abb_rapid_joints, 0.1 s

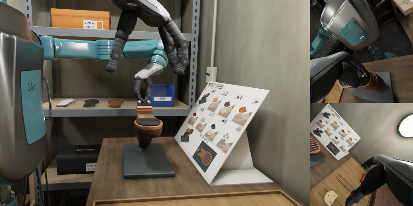R joints 68 72 -26 135 -101 102 -128, 388 -310 318, 0 0 -100, 100 0 0, 96, tips 15 -12 123, 21 106 124, 4 106 125. L joints 97 25 -89 67 127 -101 -103, 469 131 201, -1 -2 -100, 86 52 -1, 11, tips 15 -31 125, 24 -57 126, 6 -57 125. Torso joints 343. Base. Camera 307 -702 314, 24 96 -15, 97 -24 2
T_ROB_R: MoveAbsJ [68.5,71.7,-26.3,135.0,-101.3,102.1,-128.1], vmax, fine, tool0;
T_ROB_R: g_MoveTo 96.0;
T_ROB_R: Set_thumb [15.0,-12.0,123.1];
T_ROB_R: Set_index [21.2,105.6,124.3];
T_ROB_R: Set_middle [4.0,106.3,125.3];
T_ROB_L: MoveAbsJ [96.8,24.6,-89.4,66.5,127.3,-101.0,-103.1], vmax, fine, tool0;
T_ROB_L: g_MoveTo 10.5;
T_ROB_L: Set_thumb [15.1,-31.1,124.9];
T_ROB_L: Set_index [23.7,-56.6,125.8];
T_ROB_L: Set_middle [6.4,-56.6,125.3];
Set_torso [342.7];
Set_base [0.0,0.0,0.0];

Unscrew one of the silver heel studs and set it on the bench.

T_ROB_R: MoveAbsJ [68.5,71.7,-26.3,135.0,-101.3,102.0,-128.1], vmax, fine, tool0;
T_ROB_L: MoveAbsJ [97.0,24.5,-89.8,66.7,126.8,-100.7,-102.7], vmax, fine, tool0;
T_ROB_L: g_MoveTo 0.0;
T_ROB_L: Set_thumb [15.1,-36.1,123.9];
T_ROB_L: Set_index [23.7,-55.6,125.8];
T_ROB_L: Set_middle [6.4,-55.6,125.3];
Set_base [0.0,-0.1,0.0];
